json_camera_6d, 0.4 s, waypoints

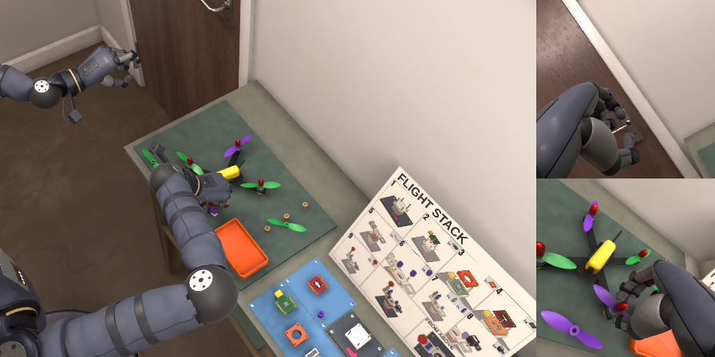R -139 55 1360, -7 54 84, 86 -40 32, 16, tips 15 31 124, 24 62 125, 7 62 125, -10 41 66, -22 40 59. L -325 -265 1379, 64 -4 77, -54 69 48, 11, tips 17 -28 107, 18 -65 107, 6 -44 74, -10 -40 66, -21 -39 60. Camera 1246, 6 -54 -84
{"right": {"position": [-0.139, 0.055, 1.360], "rotation": [-0.510, -0.743, 0.433, 0.858, -0.401, 0.322], "gripper": 0.016, "thumb": [0.015, 0.031, 0.124], "index": [0.024, 0.062, 0.125], "middle": [0.007, 0.062, 0.125], "ring": [-0.010, 0.041, 0.066], "little": [-0.022, 0.040, 0.059]}, "left": {"position": [-0.325, -0.265, 1.379], "rotation": [0.545, 0.723, -0.425, -0.538, 0.690, 0.484], "gripper": 0.011, "thumb": [0.017, -0.028, 0.107], "index": [0.018, -0.065, 0.107], "middle": [0.006, -0.044, 0.074], "ring": [-0.010, -0.040, 0.066], "little": [-0.021, -0.039, 0.060]}}

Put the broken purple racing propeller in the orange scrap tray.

{"right": {"position": [-0.138, 0.054, 1.361], "rotation": [0.299, -0.793, 0.531, 0.952, 0.282, -0.114], "gripper": 0.016, "thumb": [0.015, 0.032, 0.124], "index": [0.024, 0.062, 0.125], "middle": [0.007, 0.063, 0.125], "ring": [-0.010, 0.041, 0.066], "little": [-0.021, 0.039, 0.060]}, "left": {"position": [-0.325, -0.265, 1.379], "rotation": [0.545, 0.724, -0.424, -0.539, 0.689, 0.484], "gripper": 0.011, "thumb": [0.017, -0.028, 0.107], "index": [0.017, -0.065, 0.107], "middle": [0.006, -0.044, 0.074], "ring": [-0.010, -0.040, 0.066], "little": [-0.021, -0.040, 0.059]}}
